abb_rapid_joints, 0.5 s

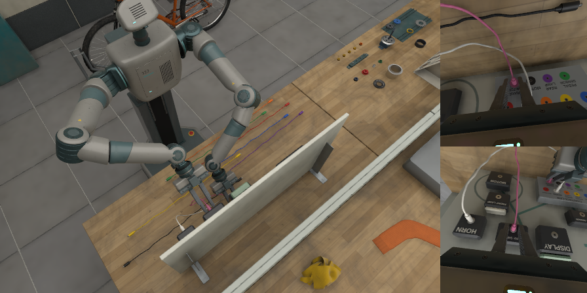R joints 120 34 -126 108 -121 54 -91, 763 -191 1190, 70 1 -71, 0 100 0, 26. L joints 86 3 -125 82 -143 60 -70, 762 -36 906, 71 0 -71, 1 100 1, 26. Torso joints 820. Base. Camera 1097 -352 2341, -39 28 -88, 62 79 -3
T_ROB_R: MoveAbsJ [119.6,33.5,-125.7,107.8,-121.1,54.1,-91.3], vmax, fine, tool0;
T_ROB_R: g_MoveTo 25.6;
T_ROB_L: MoveAbsJ [85.8,2.6,-124.5,81.9,-143.4,59.8,-69.5], vmax, fine, tool0;
T_ROB_L: g_MoveTo 25.5;
Set_torso [819.7];
Set_base [0.0,0.0,0.0];

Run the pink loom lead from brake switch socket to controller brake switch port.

T_ROB_R: MoveAbsJ [122.7,35.0,-125.2,112.1,-118.9,56.4,-90.9], vmax, fine, tool0;
T_ROB_L: MoveAbsJ [88.1,3.6,-123.7,89.3,-143.2,65.6,-66.3], vmax, fine, tool0;
T_ROB_L: g_MoveTo 25.6;
